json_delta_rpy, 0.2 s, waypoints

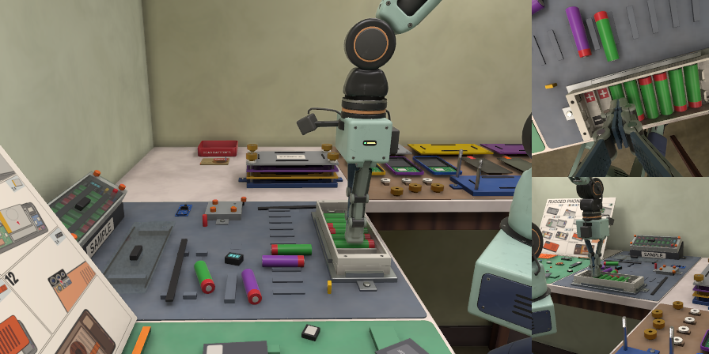R 277 157 869, 0 0 -100, 66 -75 0, 0. Base. Camera -9 705 1146, 62 -72 -30, -76 -65 0

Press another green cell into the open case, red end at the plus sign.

{"arm": {"position": {"x": 0.0, "y": 0.0, "z": -8.0}, "rotation": {"roll": -0.1, "pitch": 0.2, "yaw": 0.0}}, "base": {"forward": 0.0, "left": 0.1, "turn_left": 0.0}}
